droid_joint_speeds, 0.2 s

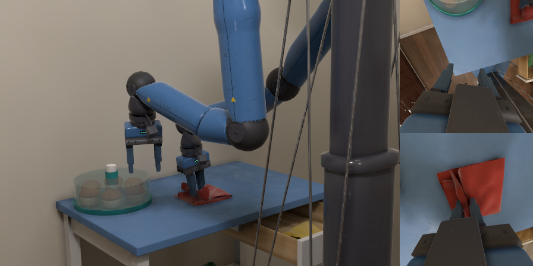R joints -34 28 45 -9 -76 39, 500 31 850, 4 -15 -99, -4 -99 15, 20. L joints 21 -13 125 8 -105 -43, 359 290 1002, 16 -8 -98, -42 -91 0, 60. Torso joints 836. Base. Camera -984 1012 1401, 81 -55 -20, -56 -83 -3

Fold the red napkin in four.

[-0.01, -0.01, 0.02, 0.01, 0.02, 0.01, 0.79, 0.00, 0.00, 0.00, 0.00, 0.00, 0.00, 0.36, 0.000, 0.000, 0.000, 0.00]
